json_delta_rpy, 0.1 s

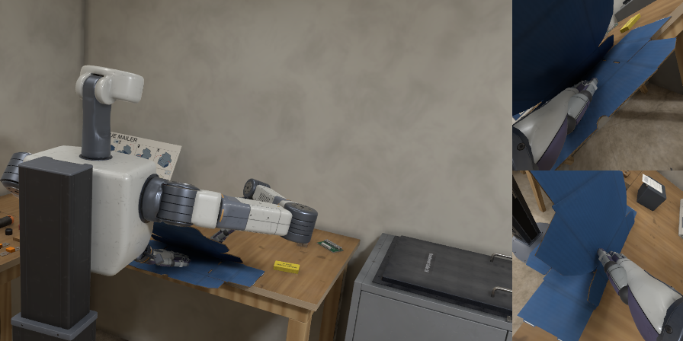R 482 -262 902, -19 -30 -94, 6 95 -31, 30, tips 55 104 74, 22 145 95, 7 153 100, -17 145 97, -39 121 88. L 362 -77 812, 24 -10 -97, -90 35 -26, 30, tips 55 -104 74, 27 -143 97, 5 -154 101, -18 -144 98, -39 -120 89. Base. Camera -1101 -704 1630, 94 24 -26, 27 -96 10

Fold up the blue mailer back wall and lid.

{"right": {"grip": 0.29, "index": {"index_x": 1.5, "index_y": -0.8, "index_z": 0.4}, "middle": {"middle_x": -1.4, "middle_y": -0.6, "middle_z": 2.9}}, "left": {"grip": 0.15, "little": {"little_x": -0.3, "little_y": -0.9, "little_z": -0.8}}}
